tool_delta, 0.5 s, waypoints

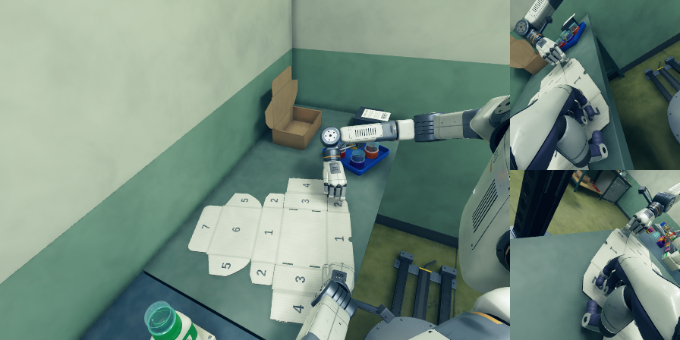R 231 777 736, 0 99 -14, 0 -14 -99, 14, tips 18 27 107, 18 67 107, 6 43 75, -10 40 66, -21 39 60. L 166 776 390, 5 99 13, -34 14 -93, 14, tips 17 -26 106, 17 -67 108, 6 -44 74, -10 -40 66, -21 -39 59. Base. Camera 1564, -6 64 76, 100 9 0

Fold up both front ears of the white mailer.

R499498510500500500501t499499500i500500500m500500500r500500501l500499500 L500501510500500500501t500501500i500500500m500500500r500500500l500500501 B500499500
